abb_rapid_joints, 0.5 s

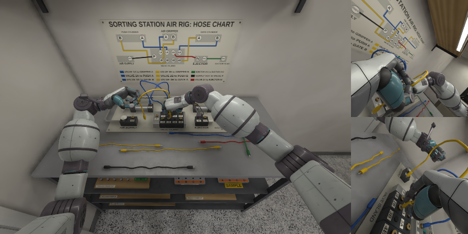R joints 54 30 -51 95 73 -55 -51, 708 28 105, 36 18 -92, 1 98 20, 1, tips 20 47 152, 35 70 155, 8 67 153. L joints 30 20 5 90 102 -80 7, 652 176 233, -33 -92 -20, -91 37 -21, 0, tips 24 -47 134, 28 -65 136, 9 -56 79. Torso joints 562. Base. Head 0 45. Camera 118 0 665, 71 0 -71, 0 -100 0
T_ROB_R: MoveAbsJ [54.2,30.2,-51.3,95.3,72.8,-54.6,-51.0], vmax, fine, tool0;
T_ROB_R: g_MoveTo 1.2;
T_ROB_R: Set_thumb [20.1,46.8,152.4];
T_ROB_R: Set_index [34.7,70.1,155.1];
T_ROB_R: Set_middle [8.2,66.8,152.6];
T_ROB_L: MoveAbsJ [30.1,19.8,5.0,89.9,101.6,-80.3,7.1], vmax, fine, tool0;
T_ROB_L: g_MoveTo 0.0;
T_ROB_L: Set_thumb [24.4,-47.3,133.8];
T_ROB_L: Set_index [27.8,-65.2,135.8];
T_ROB_L: Set_middle [8.8,-55.6,78.8];
Set_torso [561.9];
Set_base [0.0,0.0,0.0];
Set_head [-0.1,45.0];

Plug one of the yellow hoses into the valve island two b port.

T_ROB_R: MoveAbsJ [54.4,29.4,-51.5,94.0,72.8,-54.3,-51.6], vmax, fine, tool0;
T_ROB_R: g_MoveTo 0.0;
T_ROB_R: Set_thumb [24.9,60.3,148.2];
T_ROB_R: Set_index [30.7,56.1,149.1];
T_ROB_R: Set_middle [8.2,65.8,152.6];
T_ROB_L: Set_thumb [28.2,-69.7,119.6];
T_ROB_L: Set_index [32.7,-43.3,119.8];
T_ROB_L: Set_middle [8.8,-55.4,79.0];
